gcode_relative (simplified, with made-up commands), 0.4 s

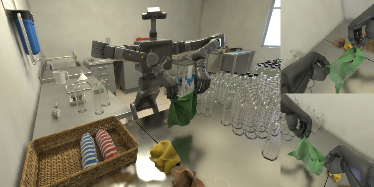R 487 -160 273, -5 21 -98, 98 22 0, 0, tips 14 46 122, 20 56 125, 4 54 125, -12 50 122, -27 52 110. L 507 -8 273, -6 -18 -98, -95 30 0, 0, tips 16 -48 120, 22 -60 126, 4 -57 124, -13 -54 122, -28 -55 109. Base. Camera 1114 -633 604, -85 37 -38, 42 91 -4

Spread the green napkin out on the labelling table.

T1 G91 G1 X-0.6 Y9.9 Z-0.9 A5.3 B1.2 C-3.0 S0.0
T2 G91 G1 X-3.7 Y-4.0 Z22.9 A2.1 B-0.7 C1.5 S0.0
